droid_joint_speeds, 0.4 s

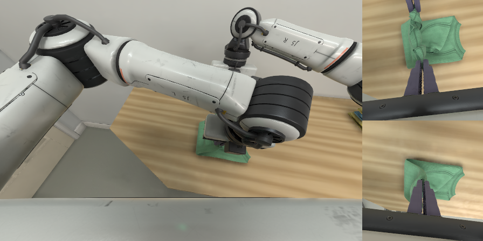R joints 89 32 -83 85 -78 103 -114, 454 -151 911, -25 5 -97, -20 -98 0, 4. L joints 97 -9 -89 107 -101 93 105, 316 -123 911, 31 -6 -95, -20 -98 0, 5. Torso joints 306. Base. Head 0 54. Camera 143 0 1265, 59 0 -81, 0 -100 0

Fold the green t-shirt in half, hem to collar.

[-0.02, 0.04, 0.00, 0.03, -0.01, -0.01, -0.01, 0.98, -0.01, -0.04, -0.02, -0.04, -0.01, -0.01, 0.00, 0.98, 0.000, 0.000, 0.000, 0.000, 0.00, 0.00]
